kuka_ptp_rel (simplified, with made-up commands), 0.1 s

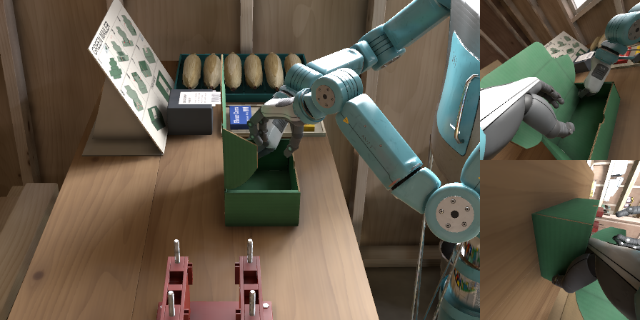R joints 36 33 -53 96 36 -34 -60, 556 -108 40, 79 -6 -61, 1 100 -9, 4, tips 11 36 123, 18 55 125, 4 56 122. L joints 33 16 -30 114 33 -76 11, 486 41 146, 9 -24 -97, -81 55 -22, 44, tips 15 -18 124, 21 -77 126, 4 -79 125. Torso joints 354. Base. Camera 565 1239 772, -1 -88 -48, -100 1 0

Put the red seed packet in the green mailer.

R: GRIP(0.0)
L: PTP_REL {A1 -2.33, A2 -0.25, A3 1.16, A4 1.54, A5 -1.62, A6 0.14, A7 3.11}
L: GRIP(42.4)
L: SET_thumb({thumb_x 0.0, thumb_y 3.5, thumb_z 0.0})
L: SET_index({index_x 0.0, index_y -1.2, index_z 0.2})
